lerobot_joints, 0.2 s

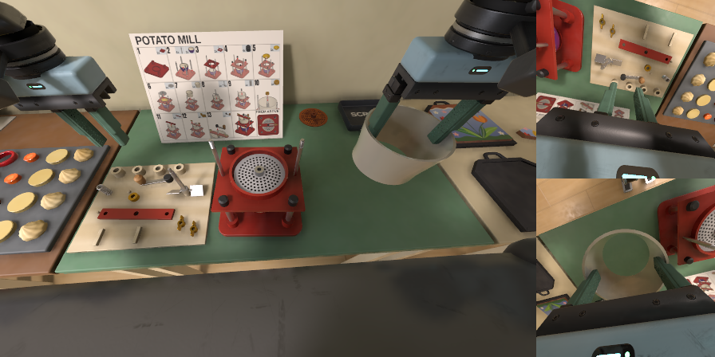R joints 142 54 -84 121 -66 104 -104, 395 -235 254, 0 -1 -100, 9 100 -1, 94. L joints 132 54 -82 112 106 -105 60, 450 264 224, -1 -1 -100, 0 100 -1, 31. Torso joints 381. Base. Head -4 56. Camera 194 -5 451, 55 -4 -83, -7 -100 0
{"right_j1.pos": 141.7, "right_j2.pos": 53.9, "right_j3.pos": -84.4, "right_j4.pos": 120.7, "right_j5.pos": -65.6, "right_j6.pos": 103.6, "right_j7.pos": -104.3, "right_grip.pos": 85, "left_j1.pos": 132.4, "left_j2.pos": 54.5, "left_j3.pos": -81.7, "left_j4.pos": 111.8, "left_j5.pos": 105.5, "left_j6.pos": -104.8, "left_j7.pos": 59.8, "left_grip.pos": 28, "t1.pos": 380.9, "forward.pos": 0.0, "left.pos": 0.0, "turn_left.pos": 0.0, "pan.pos": -3.8, "tilt.pos": 56.4}

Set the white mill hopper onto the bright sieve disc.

{"right_j1.pos": 144.1, "right_j2.pos": 45.1, "right_j3.pos": -82.7, "right_j4.pos": 115.3, "right_j5.pos": -62.3, "right_j6.pos": 104.4, "right_j7.pos": -100.7, "right_grip.pos": 88, "left_j1.pos": 132.4, "left_j2.pos": 54.5, "left_j3.pos": -81.7, "left_j4.pos": 111.9, "left_j5.pos": 105.6, "left_j6.pos": -104.8, "left_j7.pos": 59.8, "left_grip.pos": 28, "t1.pos": 380.8, "forward.pos": 0.0, "left.pos": 0.0, "turn_left.pos": 0.0, "pan.pos": -3.7, "tilt.pos": 56.3}
